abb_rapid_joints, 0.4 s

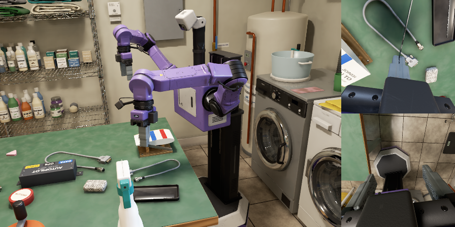R joints 156 35 62 96 97 126 -172, 398 -147 204, 0 0 -100, 0 -100 0, 94. L joints 160 44 20 84 -22 -102 173, 521 425 105, 9 10 -99, 75 64 14, 0. Torso joints 547. Base. Camera 797 1276 566, -38 -85 -37, -90 43 -5
T_ROB_R: MoveAbsJ [155.8,35.5,61.9,96.4,97.1,125.8,-171.8], vmax, fine, tool0;
T_ROB_R: g_MoveTo 94.0;
T_ROB_L: MoveAbsJ [160.5,44.2,20.3,84.0,-21.9,-102.4,172.8], vmax, fine, tool0;
T_ROB_L: g_MoveTo 0.2;
Set_torso [547.4];
Set_base [0.0,0.0,0.0];

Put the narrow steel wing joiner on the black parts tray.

T_ROB_R: MoveAbsJ [155.8,35.5,61.8,96.4,97.1,125.8,-171.9], vmax, fine, tool0;
T_ROB_L: MoveAbsJ [147.4,36.9,11.4,60.7,-16.4,-96.5,169.8], vmax, fine, tool0;
T_ROB_L: g_MoveTo 0.0;
